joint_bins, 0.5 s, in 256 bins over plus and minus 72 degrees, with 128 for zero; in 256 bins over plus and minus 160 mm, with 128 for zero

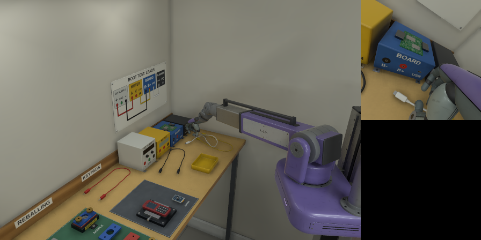R joints 56 81 169 16 -46 -16, 513 -588 45, 8 7 -99, 70 -71 0, 7, tips 17 29 104, 18 66 105, 6 36 87, -9 31 78, -18 32 70. Torso joints 689. Base. Camera 442 953 845, 8 -91 -41, -100 -9 0

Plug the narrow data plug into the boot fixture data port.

125 122 115 128 145 125 10 128 129 128 128 127 127 128 128 127 128 128 128 128 128 128 128 128 128 128
